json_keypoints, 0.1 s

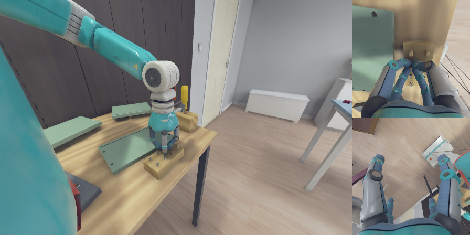R 305 -458 530, 0 0 -100, 0 100 0, 126, tips 0 -73 123, 72 0 123, 0 72 123, -72 0 123. L 325 308 44, 0 1 -100, 79 -61 -1, 6, tips 0 10 124, 11 0 123, 0 -10 124, -11 0 123. Base. Head 46 26. Camera 141 66 292, 63 65 -43, 72 -70 0
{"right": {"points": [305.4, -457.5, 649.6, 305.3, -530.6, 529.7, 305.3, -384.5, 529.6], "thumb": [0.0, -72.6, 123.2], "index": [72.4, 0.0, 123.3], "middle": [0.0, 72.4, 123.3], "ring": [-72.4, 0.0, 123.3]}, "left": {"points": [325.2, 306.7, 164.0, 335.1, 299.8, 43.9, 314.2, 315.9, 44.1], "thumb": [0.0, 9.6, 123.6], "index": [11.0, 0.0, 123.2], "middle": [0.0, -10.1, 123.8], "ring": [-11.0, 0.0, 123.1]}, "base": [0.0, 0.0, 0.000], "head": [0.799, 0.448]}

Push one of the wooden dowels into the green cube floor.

{"right": {"points": [305.6, -457.5, 649.6, 305.5, -530.7, 529.6, 305.5, -384.6, 529.5], "index": [72.3, 0.0, 123.3], "ring": [-72.3, 0.0, 123.3]}, "left": {"points": [325.3, 306.7, 163.9, 332.7, 301.7, 43.8, 316.8, 313.9, 44.0], "thumb": [0.0, 7.6, 123.5], "index": [6.0, 0.0, 123.2], "middle": [0.0, -7.1, 122.8], "ring": [-6.0, 0.0, 123.1]}, "base": [0.0, 0.0, 0.001], "head": [0.797, 0.448]}
